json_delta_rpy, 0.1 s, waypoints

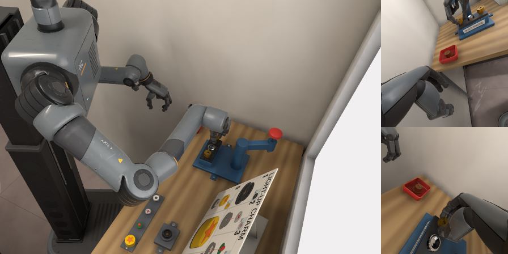R 553 30 79, 1 0 -100, 43 90 0, 17, tips 15 31 123, 25 64 125, 6 64 124, -13 41 62. L 314 236 44, -10 -1 -99, -99 -5 11, 40, tips 17 -18 123, 26 -75 124, 6 -75 125, -13 -40 67. Base. Camera 386 -759 932, 6 70 -71, 100 -2 6

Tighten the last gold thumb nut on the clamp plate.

{"right": {"position": {"x": 0.1, "y": 0.5, "z": -0.2}, "rotation": {"roll": 0.2, "pitch": 0.1, "yaw": -15.1}, "grip": 0.03, "thumb": {"thumb_x": 4.7, "thumb_y": 25.6, "thumb_z": -9.4}, "index": {"index_x": -1.0, "index_y": -12.9, "index_z": -4.0}, "middle": {"middle_x": 0.0, "middle_y": -12.3, "middle_z": -5.0}, "ring": {"ring_x": 0.0, "ring_y": 0.0, "ring_z": -2.1}}, "left": {"position": {"x": -0.4, "y": -0.3, "z": 0.3}, "rotation": {"roll": 0.2, "pitch": -0.6, "yaw": 0.3}, "thumb": {"thumb_x": 0.1, "thumb_y": 0.1, "thumb_z": 0.0}, "index": {"index_x": 0.4, "index_y": -0.6, "index_z": 0.0}, "ring": {"ring_x": -0.1, "ring_y": -0.2, "ring_z": -0.8}}}
